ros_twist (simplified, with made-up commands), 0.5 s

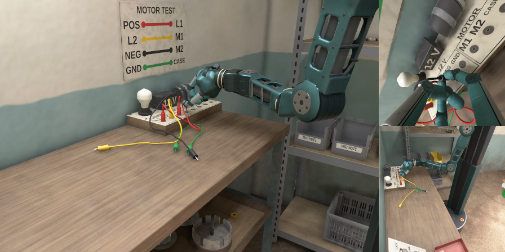R 498 -319 78, 73 -26 -63, -59 22 -78, 21, tips 0 29 105, 12 7 150, -11 6 149. Base. Camera 206 673 359, 26 -90 -34, -96 -28 1

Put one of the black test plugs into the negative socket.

twist: {linear: {x: 0.001, y: -0.001, z: -0.037}, angular: {x: 0.00, y: 0.00, z: 0.00}}
gripper: {position: 0.006}
thumb: {thumb_x: 0.000, thumb_y: 0.000, thumb_z: 0.000}
index: {index_x: 0.000, index_y: 0.000, index_z: 0.000}
middle: {middle_x: 0.000, middle_y: 0.000, middle_z: 0.000}
cmd_vel: {linear: {x: 0.000, y: 0.000}, angular: {z: 0.000}}
